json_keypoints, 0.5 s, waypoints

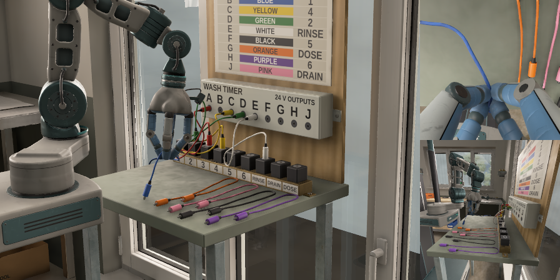R 372 -47 105, -17 0 -99, -66 -74 11, 0, tips 0 -8 159, 12 0 158, 0 8 159, -10 0 160. Base. Camera -643 -1367 523, 64 73 -23, 75 -66 -2
{"arm": {"points": [392.5, -46.3, 223.6, 379.0, -39.4, 104.2, 365.8, -54.3, 106.5], "thumb": [0.0, -8.0, 158.6], "index": [12.1, 0.0, 158.2], "middle": [0.0, 8.2, 158.7], "ring": [-10.4, 0.0, 159.5]}, "base": [0.0, 0.0, 0.000]}

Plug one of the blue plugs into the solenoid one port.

{"arm": {"points": [366.5, -71.0, 259.5, 351.7, -65.0, 140.2, 339.6, -80.7, 142.6], "thumb": [0.0, 15.3, 143.3], "index": [-19.2, 0.0, 137.1], "middle": [0.0, -24.2, 135.7], "ring": [22.8, 0.0, 135.7]}, "base": [0.2, 0.0, 0.000]}
